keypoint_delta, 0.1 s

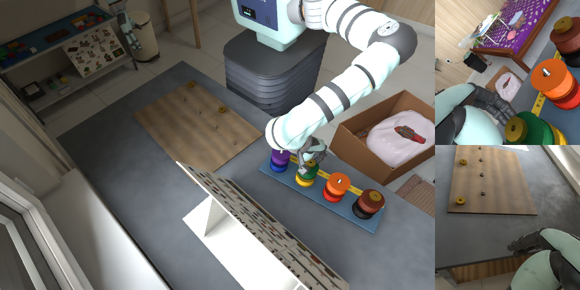R -363 599 1019, 30 89 33, 2 34 -94, 81, tips 13 -10 103, 18 89 104, 3 90 105. L 212 651 418, 0 100 0, -89 0 -46, 33, tips 13 -16 104, 20 -63 105, 6 -62 105. Base. Camera 1500, -6 80 60, 100 7 0

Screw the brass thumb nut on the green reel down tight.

R500500500t500500500i500500500m500500500 L500499499518501487484501515t500499500i500500500m500500500
